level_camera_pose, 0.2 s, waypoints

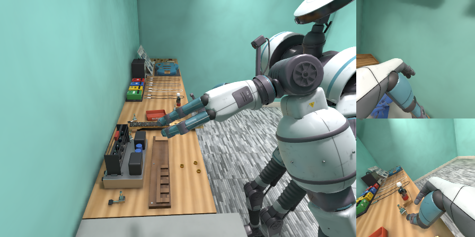R 69 667 1335, -69 57 44, 54 0 84, 17, tips 21 32 153, 23 84 154, 8 54 93. L 20 232 434, -70 56 44, 55 5 83, 119, tips 21 14 152, 30 -130 154, 6 -130 154. Base. Camera 738, 1 49 87, 100 -3 0
R517667584431557544554500584017t500500500i500500500m500500500 L505558359430556544555505583119t500500500i500500500m500500500 B500500500

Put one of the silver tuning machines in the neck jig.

R513669588432557546556500583008t501509498i501492499m500500498
